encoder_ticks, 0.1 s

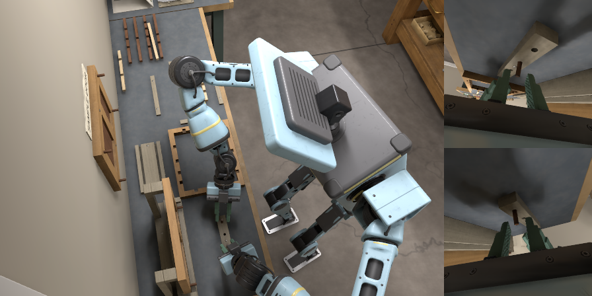R joints 140 22 -140 130 13 -30 -81, 418 -22 52, 34 58 -74, -86 51 0, 27. L joints 109 47 -102 113 -76 39 -37, 447 71 52, -1 -67 -74, 100 -1 -1, 27. Torso joints 409. Base. Camera 636 384 1374, -23 -43 -87, -88 47 0
3636,2302,457,3530,2193,1712,1128,27,3292,2581,890,3329,1184,2495,1623,27,409,0,0,2048

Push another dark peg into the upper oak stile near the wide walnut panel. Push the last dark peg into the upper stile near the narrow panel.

3620,2303,457,3524,2182,1707,1126,0,3283,2579,887,3323,1179,2490,1617,0,409,0,0,2048
